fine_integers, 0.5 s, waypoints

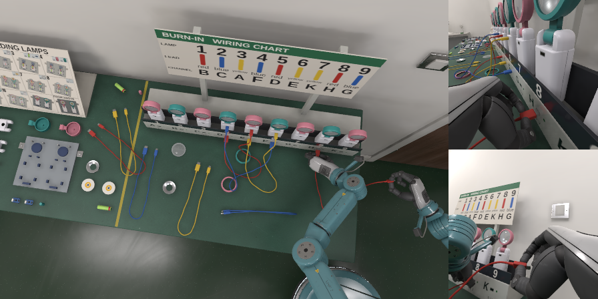R 569 100 146, 37 79 -49, 71 11 70, 0, tips 18 35 106, 19 54 108, 7 44 68. L 649 326 34, 60 -1 -80, -4 -100 -2, 4, tips 17 -33 106, 18 -59 109, 6 -45 63. Base. Camera 287 637 1357, 24 3 -97, 15 -99 1
56880,9956,14594,-13490,-22562,-15219,0,1838,3534,10636,1896,5369,10817,675,4431,6753,64879,32553,3369,-29777,707,-9847,427,1719,-3294,10634,1801,-5921,10894,642,-4521,6258,0,0,0

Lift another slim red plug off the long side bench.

56967,9946,14539,-13493,-22560,-15212,0,1806,3755,10594,1933,5154,10698,674,4435,6771,65544,32427,3517,-29811,501,-9470,23,2065,-5228,9493,2250,-3860,9526,640,-4523,6248,3,11,-1
